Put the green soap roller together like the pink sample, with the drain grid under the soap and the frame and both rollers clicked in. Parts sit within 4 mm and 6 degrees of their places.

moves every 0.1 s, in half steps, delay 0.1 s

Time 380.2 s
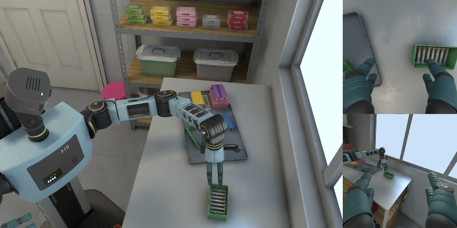C544 R415664314594507533534478408112t519434631i519566631m481566631r481434631e331728306 L537722412514599498489500401109t519563631i519438632m481438631r481563631e490696473

L489490650500490485500
L489490650500490485500
L489492648500492484500
L489494648500492484500
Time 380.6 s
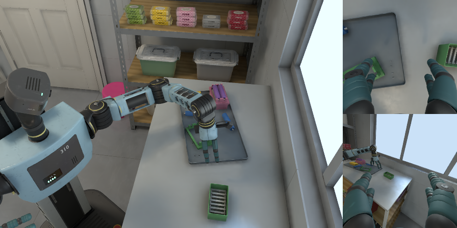C544 R415664314594507533534478408112t519434631i519566631m481566631r481434631e331728306 L536721436523597498494499400111t519564631i519436631m481436631r481564631e482698494

L489494650500492484500
L489494648500490485500
L489496648502490486500
L489496646502492484500
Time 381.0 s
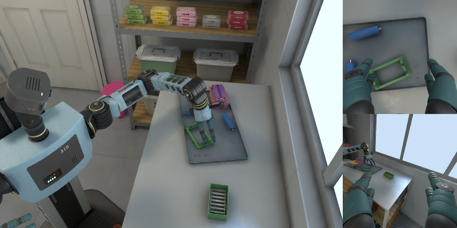C544 R415664314594507533534478408112t519434631i519566631m481566631r481434631e331728306 L535720460532595499499499400111t519564631i519436631m481436631r481564631e468699510

L490496646502492484500
L489498648502492484500
L487498647502490484500
L488500645502490484500
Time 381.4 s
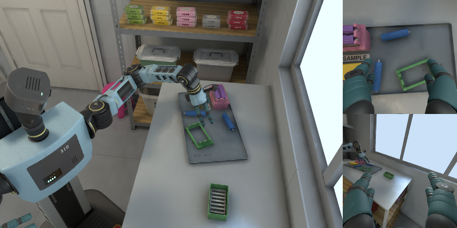C544 R415664314594507533534478408112t519434631i519566631m481566631r481434631e331728306 L534720484540592501504500400111t519564631i519436631m481436631r481564631e452700520

L488502645503490482500e413516532
L490504644503492482500e420520521
L490506636502492484500e432524516
L489508623502492486500
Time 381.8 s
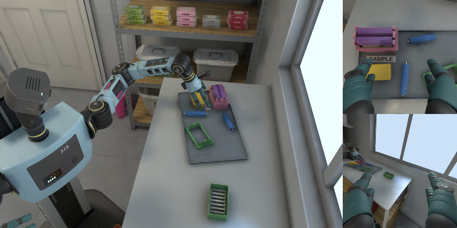C544 R415664314594507533534478408112t519434631i519566631m481566631r481434631e331728306 L532720508549587504508500400111t519564631i519436631m481436631r481564631e438703525

L492514597501494488500
L492516570502496490500
L496510540
hold
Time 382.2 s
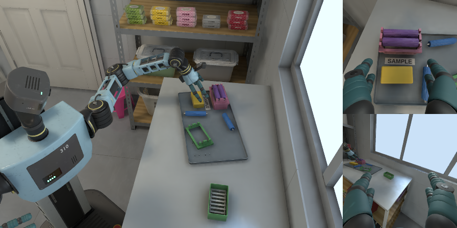C544 R415664314594507533534478408112t519434631i519566631m481566631r481434631e331728306 L532722521554584505511500401111t519564631i519436631m481436631r481564631e432705526

L499500506
hold
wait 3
L497498497
hold
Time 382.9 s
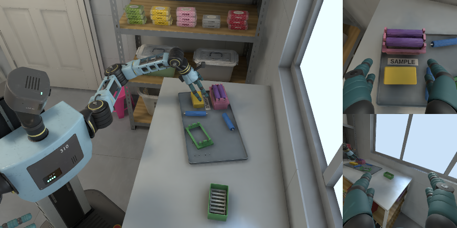C544 R415664314594507533534478408112t519434631i519566631m481566631r481434631e331728306 L532723522554584506511500401111t519564631i519436631m481436631r481564631e432705526

L499498498
hold
hold
hold
hold
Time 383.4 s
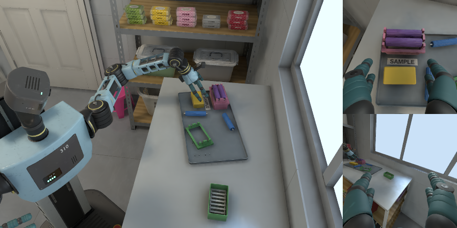C544 R415664314594507533534478408112t519434631i519566631m481566631r481434631e331728306 L532723522554584506511500401111t519564631i519436631m481436631r481564631e432705526

L494520499501498488500
L492538498502498478500
L490550498502498476500
L492548498501500480500t500498500i500501500m500501500r500498500
L494540499t500493502i500511503m500511503r500489503e474522497
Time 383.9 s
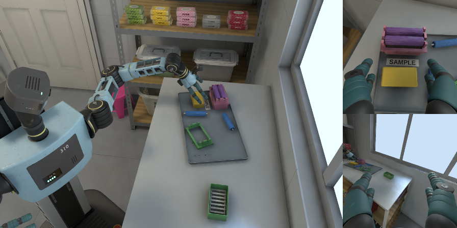C544 R415664314594507533534478408112t519434631i519566631m481566631r481434631e331728306 L531728522562578508512500401111t519564631i519436631m481436631r481564631e424709526

L498530500t500498500i500502500m500502500r500497500e484518498
L498518500t500491502i500514503m500515503r500486503
Lt500502499i500497499m500497499r500503499
Lt500494501i500509502m500510502r500491502
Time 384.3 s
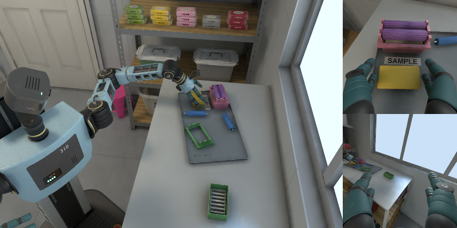C544 R415664314594507533534478408112t519434631i519566631m481566631r481434631e331728306 L531733522565576507512499401096t519557633i519445633m481444633r481556633e422711526

Lt500499499i500498498m500495499r500506498
Lt500498499i500504498
Lt500499498i500497497m500496498
Lt500498499i500500499m500497499
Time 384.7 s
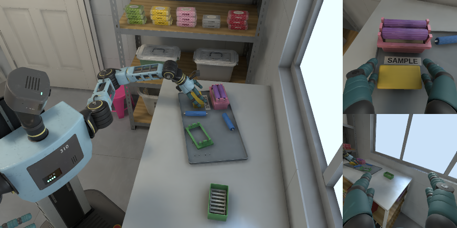C544 R415664314594507533534478408112t519434631i519566631m481566631r481434631e331728306 L531733522565576507512499401092t519555632i519447632m481440632r481560632e422711526

Lr500501500
Lt500492501i500514501m500513502r500486502
Lt500498500i500503500m500504500r500496500
Lt500495500i500506500m500506501r500494501
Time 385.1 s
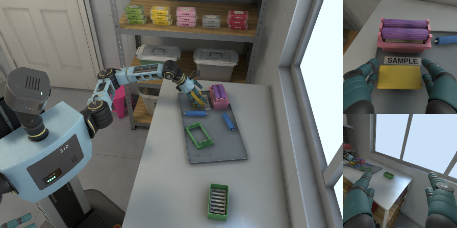C544 R415664314594507533534478408112t519434631i519566631m481566631r481434631e331728306 L531733522565576507512499401081t519550632i519452632m481444632r481555632e422711526

Lt500484500i500522499m500525502r500476502
Lt500472498i500540494m500543499r500458499
Lt500506500i500493499m500504499r500497499
Lm500504498r500497498
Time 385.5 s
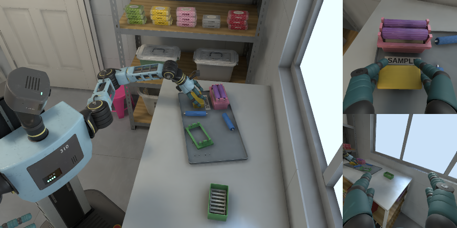C544 R415664314594507533534478408112t519434631i519566631m481566631r481434631e331728306 L531733522565576507512499401039t519532631i519476631m481445632r481554633e422711526

Lm500505498
Lm500506499r500494499
Lm500507499r500493499
Lm500507500
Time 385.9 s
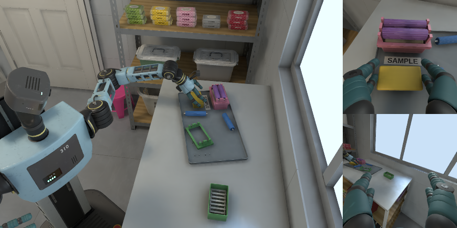C544 R415664314594507533534478408112t519434631i519566631m481566631r481434631e331728306 L531733522565576507512499401086t519552631i519449631m481445629r481555629e422711526

Lm500508501r500492501
Lm500509501r500491501
L498490500t500503500i500497500m500506502r500494502
L498476500
L497458487500502500500i500497500m500506503r500493503
L498444467m500507503
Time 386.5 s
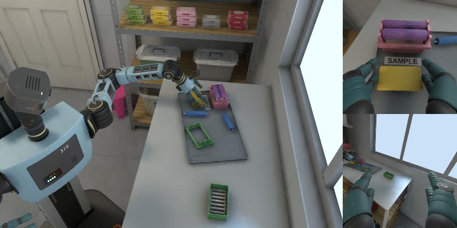C544 R415664314594507533534478408112t519434631i519566631m481566631r481434631e331728306 L531732522565576507512499401091t519554632i519447631m481445630r481555630e422710526

L498438434500506500500e524486502
L499442401502506500500r500493502e537486501
L499452374500508498500e548486498
L501462360500508500500e552484499
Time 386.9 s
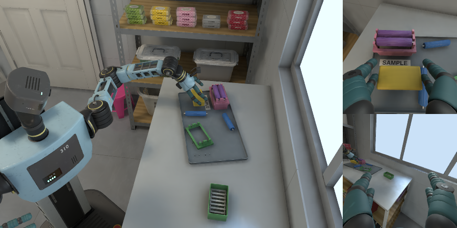C544 R415664314594507533534478408112t519434631i519566631m481566631r481434631e331728306 L531722510565576506509500400092t519554632i519446631m481445631r481555631e428708526

L500470355500510500500m500508501r500492501e561480495
L498476353500510500500e573478490
L498480353500510500500e580480487
L499484351500510500500m500508501e590482478
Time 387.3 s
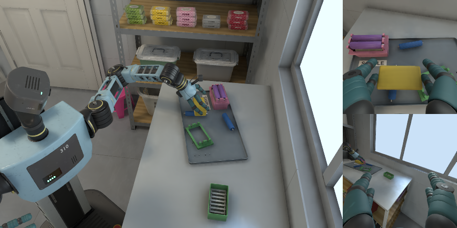C544 R416664314594507533534478408112t519434631i519566631m481566631r481434631e331728306 L531718487565576503504500400092t519554632i519446631m481445631r481555631e439704525

L499486351500510500500m500509501e601484470
L499488351498508500500r500491501
L498490353498508500500
L498492353498508500500
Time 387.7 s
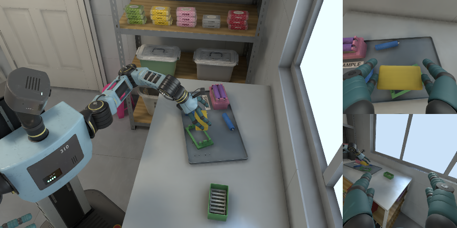C544 R416664314594507533534478408112t519434631i519566631m481566631r481434631e331728306 L531716462565576500500501400092t519554632i519446631m481445631r481555631e456701519

L498494353500510500500
L498494353500510500500m500509501
L498496353500510500500
L498498353498510500500
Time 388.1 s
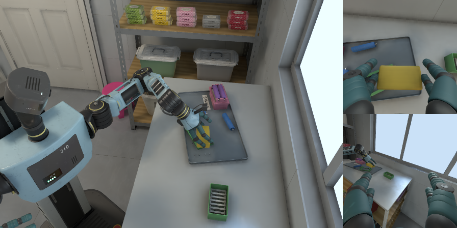C544 R416664314594507533534478408112t519434631i519566631m481566631r481434631e331728306 L531715438565576497495501400092t519554632i519446631m481445631r481555631e473699505

L499500351498510500500r500490501
L499502351498510500500m500510501e571488382
L498504353500508498500e563488376
L498506353500508498500
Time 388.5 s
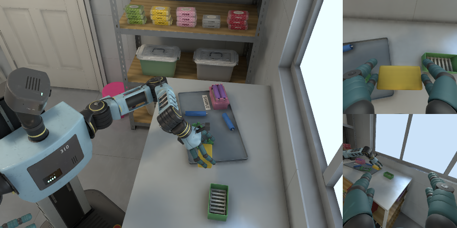C544 R416664314594507533534478408112t519434631i519566631m481566631r481434631e331728306 L531715414564576494490500401092t519554632i519446631m481445631r481555631e486698486

L497508359500508498500
L498514370498510500500
L499518390
L500522419498506500500
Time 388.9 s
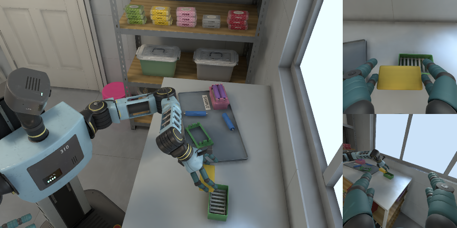C544 R415664314594507533534478408112t519434631i519566631m481566631r481434631e331728306 L531717390564576492486501401092t519554632i519446631m481445631r481555631e492697467

L498520450r500489502
Lm500510501
L500504494499502498500
Lm500511501
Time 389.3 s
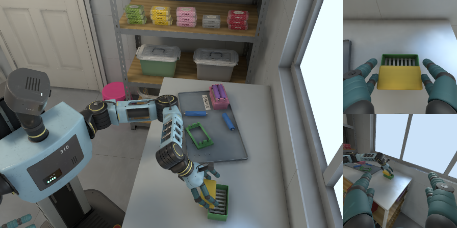C544 R415664314594507533534478408112t519434631i519566631m481566631r481434631e331728306 L531720382564576490484501401092t519554632i519446631m481445631r481555631e492698461

Lr500489501
hold
L501498502
L516498500r500488501
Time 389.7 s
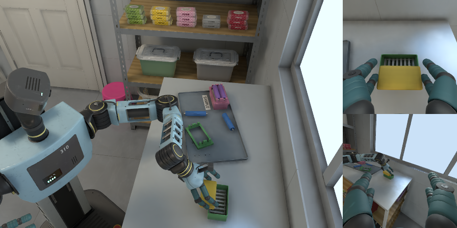C544 R415664314594507533534478408112t519434631i519566631m481566631r481434631e331728306 L531720382565576490484501401092t519554632i519446631m481445631r481555631e492698461

L535500499
L549502496
L550506496
L537510499m500512502
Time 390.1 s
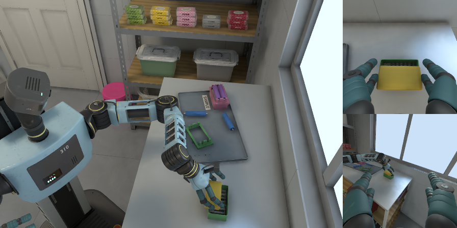C544 R415664314594507533534478408112t519434631i519566631m481566631r481434631e331728306 L538721381564576490484501401092t519554632i519446631m481445631r481555631e492698460

L523516500
L508520500
L502524500
L500522502
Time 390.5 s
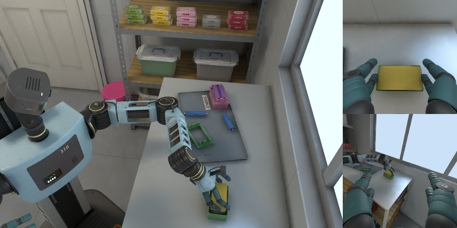C544 R415664314594507533534478408112t519434631i519566631m481566631r481434631e331728306 L541724380565576490484501401092t519554632i519446631m481445631r481554631e492699460

L500520502m500513502
L499514504
L497510503t500507500i500493500m500506503r500495503
Lm500504503r500496503
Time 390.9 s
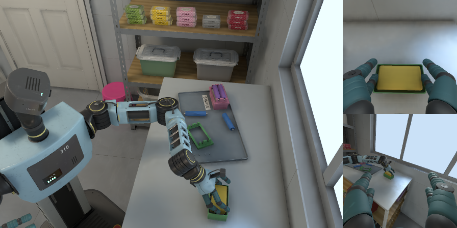C544 R415664314594507533534478408112t519434631i519566631m481566631r481434631e331728306 L541727380565576490484501401092t519555632i519446631m481445631r481555631e492700460

L498500501m500503503r500497503
Lm500503502r500498502
Lm500502501r500499501
Lm500501500r500500501
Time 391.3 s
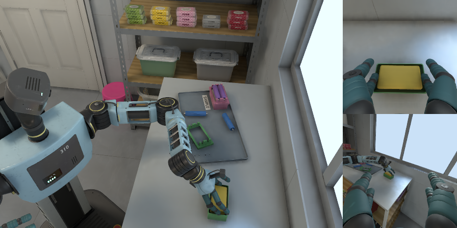C544 R415664314594507533534478408112t519434631i519566631m481566631r481434631e331728306 L541728381565576490484501401106t519561631i519439631m481444633r481556633e492701460

Lm500500499r500501500
Lm500496499r500503499
Lm500495498r500504498
Lm500495498r500504498
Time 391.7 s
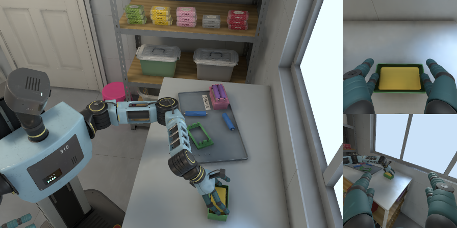C544 R415664314594507533534478408112t519434631i519566631m481566631r481434631e331728306 L541728380565576490484501401106t519561631i519439631m481442632r481558633e492701460

hold
Lr500502499
hold
L499500504
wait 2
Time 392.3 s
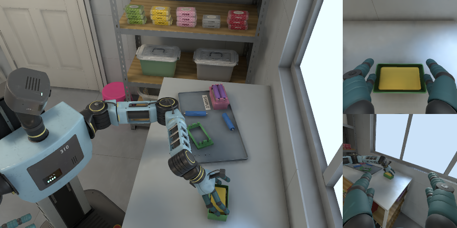C544 R415664314594507533534478408112t519434631i519566631m481566631r481434631e331728306 L541728381565576490484501401106t519561631i519439631m481439631r481561631e492701460

hold
L500498502
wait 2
L497480514500506500500
L495464530500512500500t500495500i500506500m500506500r500494500
L489456565500524502500t500489500i500512500m500511500r500489500
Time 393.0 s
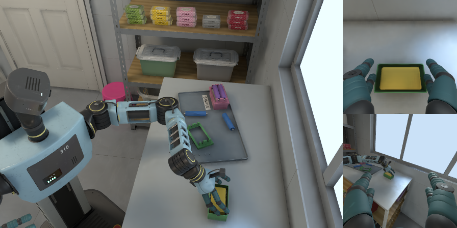C544 R415664314594507533534478408112t519434631i519566631m481566631r481434631e331728306 L541725382564576488481501402104t519560632i519440631m481440631r481560631e492700463

L485464597500536502500t500489500m500506500
L483474622500542502500t500497500i500504500m500505500r500496500
L481484631500546502500t500500499m500501500
L478490635500548502500t500494500i500511501m500513501r500489501
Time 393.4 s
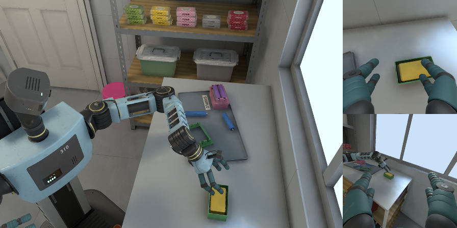C544 R415664314594507533534478408112t519434631i519566631m481566631r481434631e331728306 L538720399560576475461500408087t519552631i519448631m481448631r481552631e487700484

L478494635501548502500t500497500i500502500m500503500r500498500
L478496635501548502500t500491500i500515500m500515500r500485500
L478498633501548502500t500501499i500497499m500497499r500503499
L480502633500548502500
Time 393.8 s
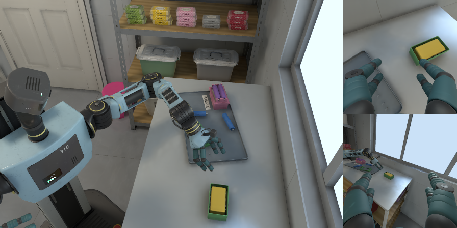C544 R415664314594507533534478408112t519434631i519566631m481566631r481434631e331728306 L535720420550577460438500422071t519545631i519458632m481458631r481543632e472700506

L480502633500548502500t500504500e397500581
L480504633500548502500m500496500e407508563
L481506631500546502500i500498500
L481512623500544502500
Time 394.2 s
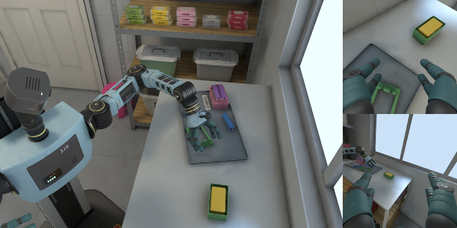C544 R415664314594507533534478408112t519434631i519566631m481566631r481434631e331728306 L532721441538577448419500441082t519549631i519451631m481451631r481549631e456700518

L484516611500540500500
L486520587500534500500
L490520562500526500500
L493516535
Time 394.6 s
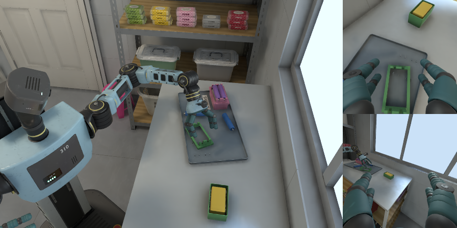C544 R415664314594507533534478408112t519434631i519566631m481566631r481434631e331728306 L529724457526577441409500459082t519549631i519451631m481451631r481549631e449702522

hold
hold
L498498501
hold
hold
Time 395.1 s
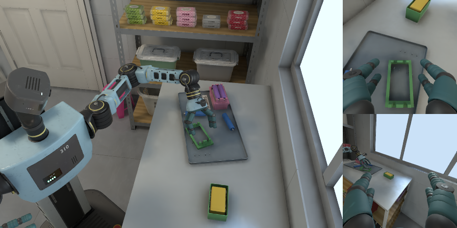C544 R415664314594507533534478408112t519434631i519566631m481566631r481434631e331728306 L529725459524577441408500461082t519549631i519451631m481451631r481549631e448702522

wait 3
L498498500
hold
hold
L496526499
L497552497
L497566497
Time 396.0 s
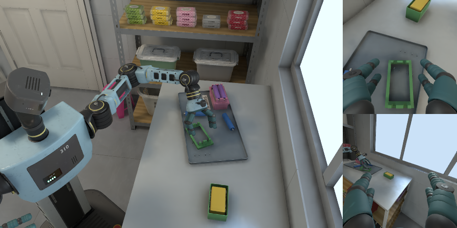C544 R415664314594507533534478408112t519434631i519566631m481566631r481434631e331728306 L529728458525577441408500461082t519549631i519451631m481451631r481549631e448702522

L496560499
L498544501
L498528501
L498514501
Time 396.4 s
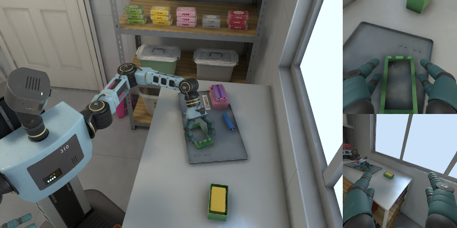C544 R415664314594507533534478408112t519434631i519566631m481566631r481434631e331728306 L529737458524577441408500461082t519549631i519451631m481451631r481549631e446702523

hold
hold
Lt500495500i500505500m500505500r500495500
hold
Lt500495500i500505500m500505500r500495500
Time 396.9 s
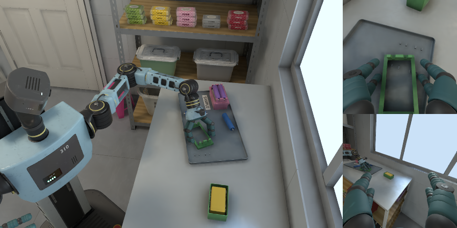C544 R415664314594507533534478408112t519434631i519566631m481566631r481434631e331728306 L529738458524577441408500461078t519547631i519452631m481452631r481548631e446702523

Lt500496500i500505500m500505500r500495500
Lt500493500i500511500m500512500r500489500
L498498500t500483498i500527497m500528497r500473497
Lt500476496i500537492m500540492r500461492
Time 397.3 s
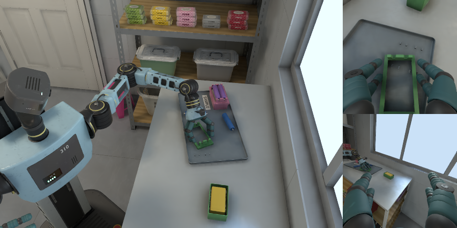C544 R416664314594507533534478408112t519434631i519566631m481566631r481434631e331728306 L529738458524577441408500461063t519540631i519461631m481455631r481543631e446702523

Lt500504500i500494500m500503500r500498500
Lm500503500
Lt500516502
Lm500505500r500497500
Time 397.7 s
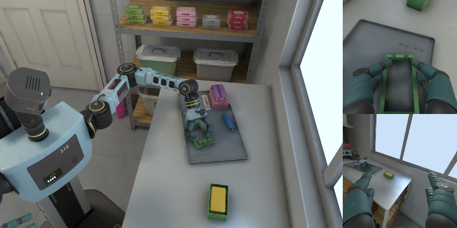C544 R416664314594507533534478408112t519434631i519566631m481566631r481434631e331728306 L529738458524577441408500461055t519538631i519466631m481455631r481544631e446702523

Lm500506500r500496500
Lm500507500
L498492500t500502500i500497500m500505500r500497500e501508496
L498478500
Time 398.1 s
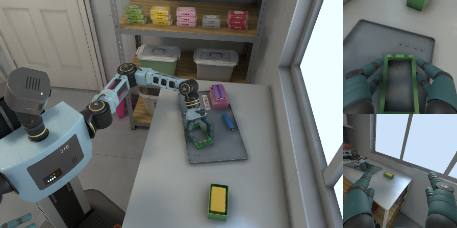C544 R416664314594507533534478408112t519434631i519566631m481566631r481434631e331728306 L529737458524577441408500461067t519542631i519459631m481455631r481544631e446702523

L499464487500504500500m500506500
L502454468502508500500
L506450437500516500500
L509452407500520500500r500496500
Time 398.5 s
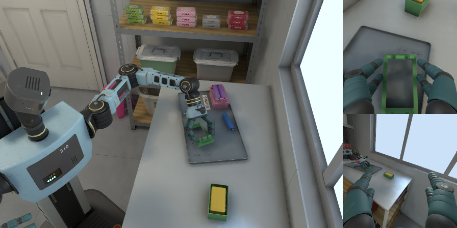C544 R415664314594507533534478408112t519434631i519566631m481566631r481434631e331728306 L529732455523577441407500464070t519543631i519457631m481456631r481545631e448702522

L511456385500524500500m500506500r500495501
L512460373500524500500
L513464369500524498500
L513468369499524498500r500494500
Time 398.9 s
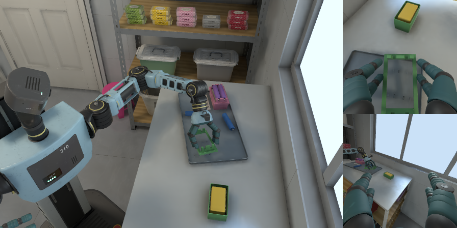C544 R416664314594507533534478408112t519434631i519566631m481566631r481434631e331728306 L531725434514578439403499478070t519543631i519457631m481456631r481545631e465701513

L513472369499526498500
L513474369498526500500r500493500
L513476369498526500500
L511480367498524500500m500506501
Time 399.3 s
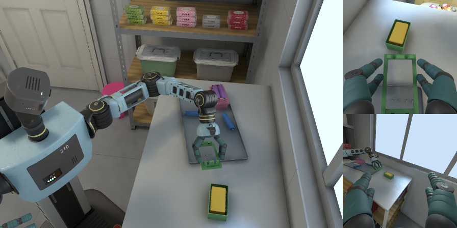C544 R416664314594507533534478408112t519434631i519566631m481566631r481434631e331728306 L534720413504578437400499493070t519543631i519457631m481456631r481545631e479699499

L513482367499524498500r500493500e563488390
L513486367499524498500m500507501e557482381
L512490371500524498500m500507500
L510496379500522498500r500492500
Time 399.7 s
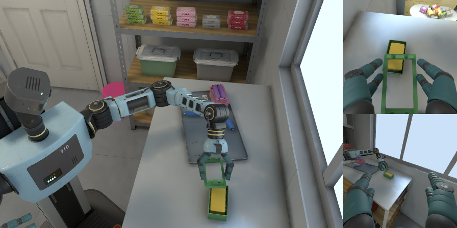C544 R415664314594507533534478408112t519434631i519566631m481566631r481434631e331728306 L536718391495577437400499507070t519543631i519457631m481456632r481544631e489697480

L509504399499518498500
L506514427498514500500
L505516456
hold
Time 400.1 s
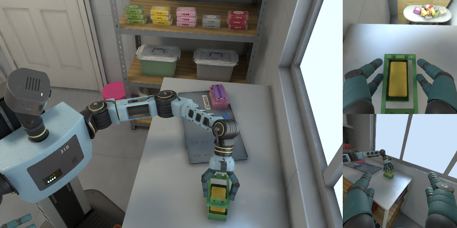C544 R415664314594507533534478408112t519434631i519566631m481566631r481434631e331728306 L537720376489577438401499516070t519543631i519457631m481456631r481544631e492696465

L501504494
Lm500508499r500491499
L500500502500500498500
hold
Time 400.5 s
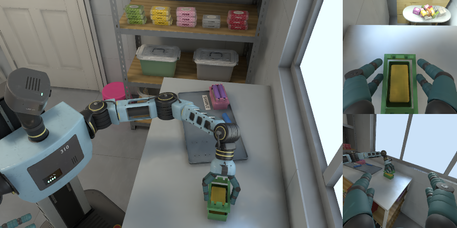C544 R415664314594507533534478408112t519434631i519566631m481566631r481434631e331728306 L537720375489577437401500516070t519543631i519457631m481456631r481544631e492697464

hold
L498498501
L498500501502500500500m500509500
L498512500513500497500r500491500
L499524498524500496500
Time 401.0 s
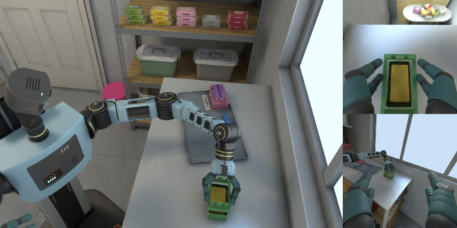C544 R415664314594507533534478408112t519434631i519566631m481566631r481434631e331728306 L537721376490578439401500516070t519543631i519457631m481456631r481544631e492696463

L499532498526500496500
L500532500r500491501
L500528500509500498500m500510501
L500524502
